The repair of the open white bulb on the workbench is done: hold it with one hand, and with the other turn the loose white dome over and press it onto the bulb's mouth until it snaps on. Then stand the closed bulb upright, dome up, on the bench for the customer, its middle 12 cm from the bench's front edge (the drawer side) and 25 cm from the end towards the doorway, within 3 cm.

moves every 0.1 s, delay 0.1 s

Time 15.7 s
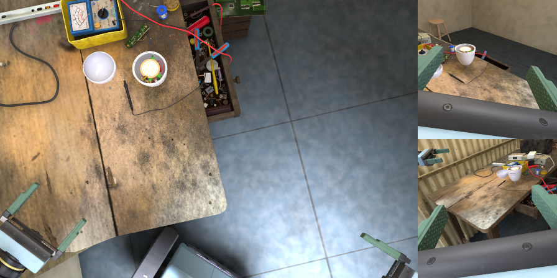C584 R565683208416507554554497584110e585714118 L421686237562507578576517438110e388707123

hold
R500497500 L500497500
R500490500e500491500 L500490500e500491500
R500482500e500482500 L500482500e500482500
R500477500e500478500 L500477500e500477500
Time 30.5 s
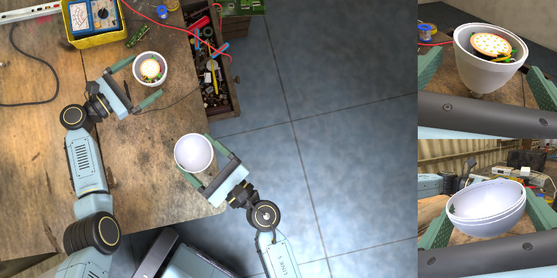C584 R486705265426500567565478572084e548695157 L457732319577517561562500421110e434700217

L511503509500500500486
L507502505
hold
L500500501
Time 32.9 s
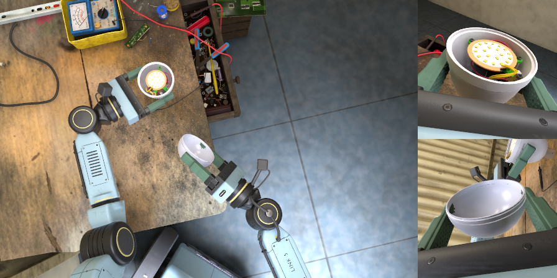C584 R486705265426500567524593527084e553691159 L468723311584518552552500415084e442705210

R500500500464500534500 L517500469500511500500
R500499500463500533500 L516500469500511500500
R500500500463500533500 L516500469500512499500
R500500500463500533500 L516500469500512499500
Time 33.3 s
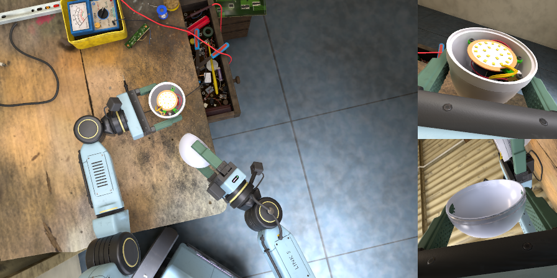C584 R486705265426500567475593473084e555688161 L476723297591518537538500407084e443709204

R500501500463500533500 L516500469500511500500
R500500500463500533500 L516500469500511500500
R500500500463500533500 L516500469500512499500
R500500500466500531500 L516500469500512499500e507504490
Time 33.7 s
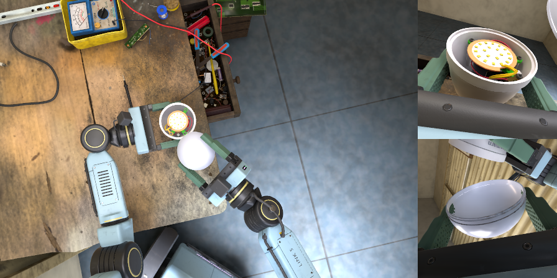C584 R486705265426500567440543433084e557685163 L483723284596517521521500402084e445712199

R500500500479500519500 L516498470500510500500e510504487
L515495471500508500500
R500499499499500501500 L513493474
L511491479
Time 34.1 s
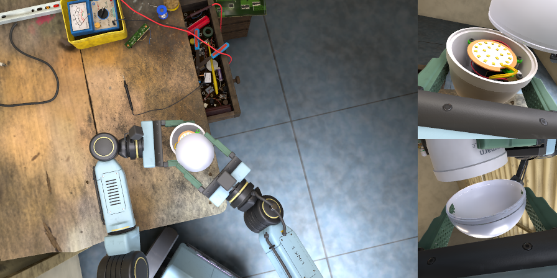C584 R486705265425500567433500425084e558683164 L489723270598517507507500400084e448714193

R501500500 L507494487
hold
hold
R499500500 L499500501
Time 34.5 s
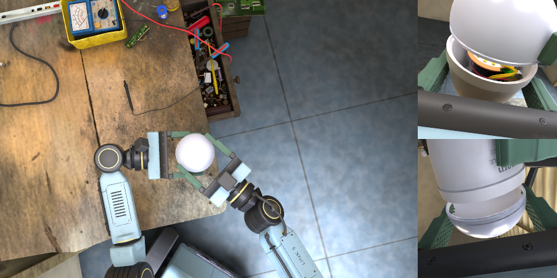C584 R487705265426500567433500426084e558683163 L493720264598517506506499400084e451715187

hold
hold
R498503501501500500500
R496507501
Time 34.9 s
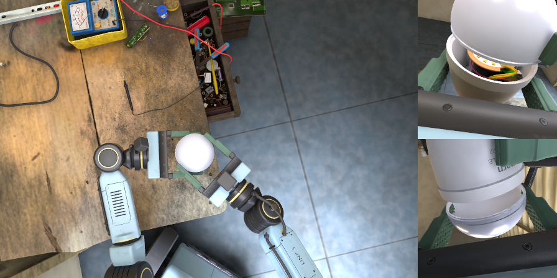C584 R486705265425500567433500425084e558683163 L492720265598517505506499400084e451715188

R497509500
R499508500
R500507500
R500507500
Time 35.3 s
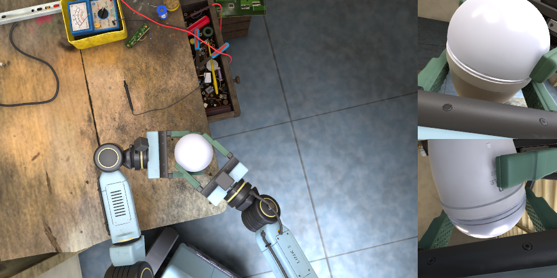C584 R485708265426499567433500426084e555685163 L492720265598517506506499400084e451715188

R501507500
R501506500
R501503500
R500499500
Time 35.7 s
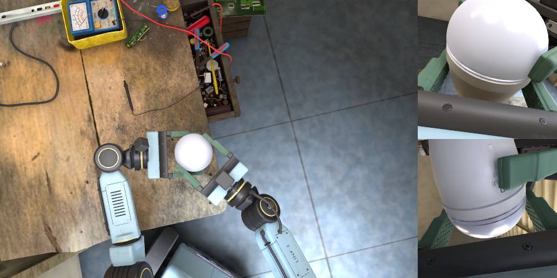C584 R485709265425498567433500425084e553685163 L492721265598517506506499400084e451715188

R500495500
R500494499500500500500
R500494499
hold
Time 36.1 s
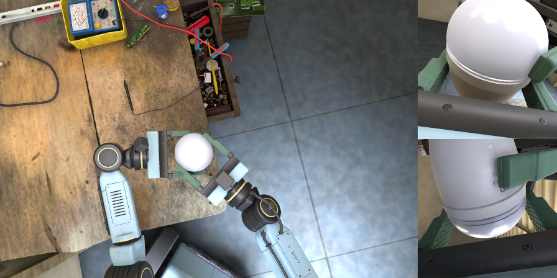C584 R485707265426499567433501426084e555685163 L492719265598516505505500400084e451715188

hold
hold
R499497500500500501526
hold
R500500499500500500500
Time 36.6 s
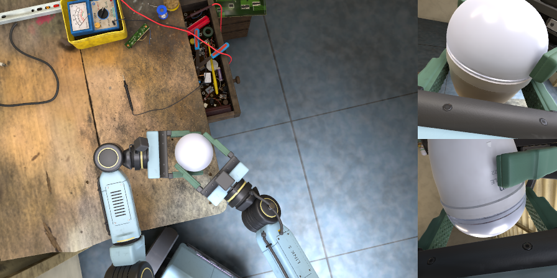C584 R485707265426498567433500426094e555685163 L492720265598517505506500400084e451715188

hold
R508498493
R521495481
R533494472 L491502506
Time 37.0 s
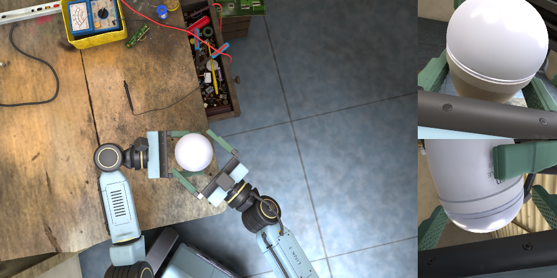C584 R486706264426498567433501426110e558685162 L492720265598517505506499400084e451715188

R535493469 L475506518500500501500
R534493469 L462509527500500502500
R533493470 L459510529500500502500
R527494476 L467512524
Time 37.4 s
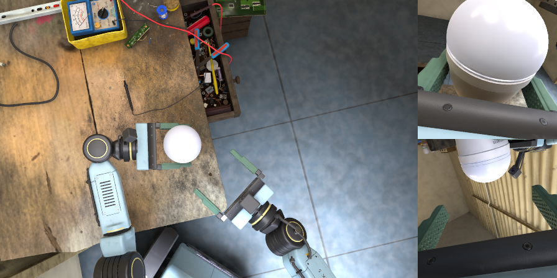C584 R501703251426499567433500426110e577686151 L483723271598518505505499400084e444713195

R513497488 L479515516500500501500
L488517509
L495516504
L499513500
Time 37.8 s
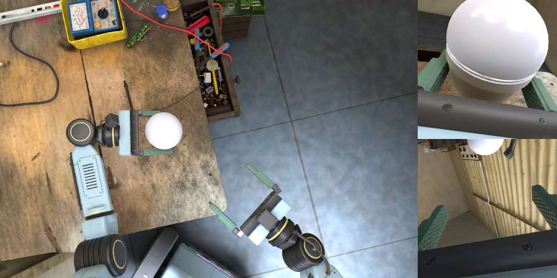C584 R507702245426499567433500426110e584685145 L473729279598519505505499400084e436709204

L500509499
L500506500
L500503500
hold
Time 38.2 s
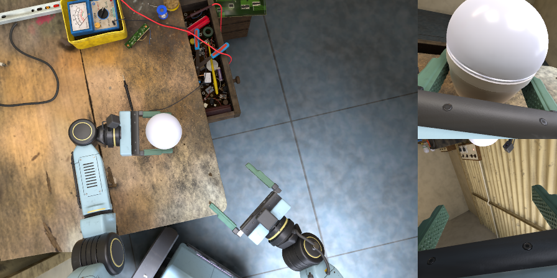C584 R507702245426498567433501426110e584685145 L472733279598519505505499400084e435709204

hold
L500501500500500501526
hold
hold
